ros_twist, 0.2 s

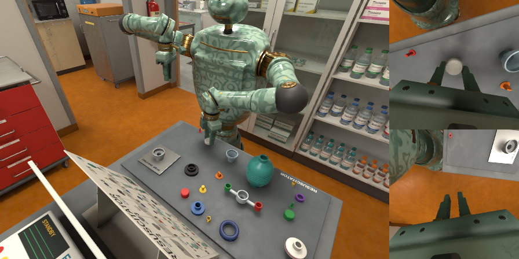R 332 -148 271, 0 0 -100, 94 34 0, 18. L 349 117 51, 1 0 -100, 47 88 0, 40. Base. Camera 925 489 625, -62 -49 -61, -63 77 2

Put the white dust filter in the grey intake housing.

right_twist: {linear: {x: 0.000, y: 0.000, z: 0.000}, angular: {x: 0.00, y: 0.00, z: 0.00}}
right_gripper: {position: 0.018}
left_twist: {linear: {x: 0.185, y: -0.098, z: 0.058}, angular: {x: 0.00, y: 0.01, z: 0.27}}
left_gripper: {position: 0.038}
cmd_vel: {linear: {x: 0.000, y: 0.000}, angular: {z: 0.00}}
